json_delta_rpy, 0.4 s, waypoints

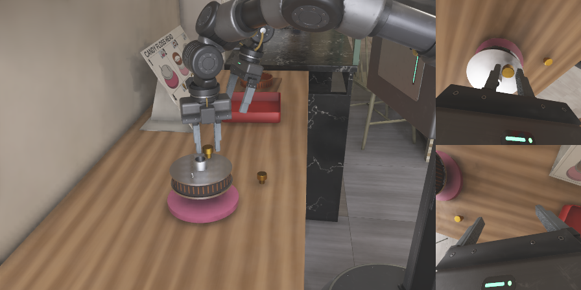R 521 -144 147, 33 9 -94, 25 -97 0, 110. L 613 87 127, 0 0 -100, -100 -9 0, 33. Base. Camera 629 941 562, -4 -89 -45, -100 7 -5

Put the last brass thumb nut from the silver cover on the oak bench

{"right": {"position": {"x": -0.2, "y": -0.2, "z": 0.1}}, "left": {"position": {"x": 0.3, "y": -0.1, "z": 0.5}, "rotation": {"roll": 0.0, "pitch": -0.1, "yaw": -32.2}, "grip": 0.00}, "base": {"forward": 0.2, "left": 0.0, "turn_left": 0.0}}
